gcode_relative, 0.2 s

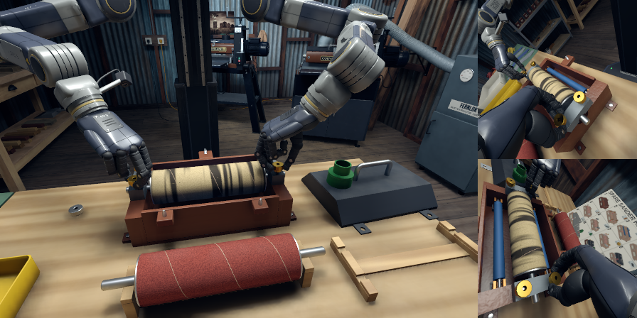R 480 -146 122, -1 -1 -100, 66 75 -1, 18, tips 15 32 124, 24 65 125, 6 65 125, -10 41 58, -22 40 52. L 481 157 123, 2 0 -100, 33 94 1, 18, tips 15 -31 124, 24 -63 125, 6 -64 125, -10 -41 57, -21 -41 52. Base. Camera 931 -14 397, -86 16 -48, 18 98 0

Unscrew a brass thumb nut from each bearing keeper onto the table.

T1 G91 G1 X0.4 Y-0.4 Z0.4 A-0.1 B-0.1 C16.1 S2.8
T1 M100 (ring) 0.1 0.8 -1.5
T2 G91 G1 X-0.6 Y0.1 Z0.7 A0.0 B0.2 C16.3 S3.0
T2 M100 (little) -0.4 -0.9 -0.7
